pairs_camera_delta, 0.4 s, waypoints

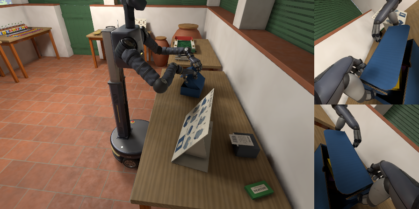R 279 -208 1407, 40 71 58, 83 -54 8, 54, tips 15 12 124, 21 81 126, 4 82 125, -13 82 121, -27 84 109. L 355 -309 1554, 23 94 25, -32 -16 93, 54, tips 15 -12 124, 21 -81 125, 4 -81 125, -12 -82 122, -27 -84 109. Base. Camera 780, 0 -82 -57

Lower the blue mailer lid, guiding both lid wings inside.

R: position x=-1 y=+4 z=-4 rotation rx=+0.0 ry=+0.0 rz=+0.1 grip=-2 thumb thumb_x=+0 thumb_y=+1 thumb_z=+0 index index_x=+0 index_y=-1 index_z=+0 middle middle_x=+0 middle_y=+0 middle_z=+0 ring ring_x=+0 ring_y=+0 ring_z=+0 | L: position x=+2 y=-37 z=-9 rotation rx=+3.5 ry=-8.9 rz=+0.4 grip=+13 thumb thumb_x=+0 thumb_y=+7 thumb_z=+0 index index_x=+0 index_y=-6 index_z=+0 middle middle_x=+0 middle_y=-6 middle_z=+0 ring ring_x=+0 ring_y=-6 ring_z=+0 little little_x=+0 little_y=-3 little_z=+0 | base forward=+0 left=+0 turn_left=+0.0
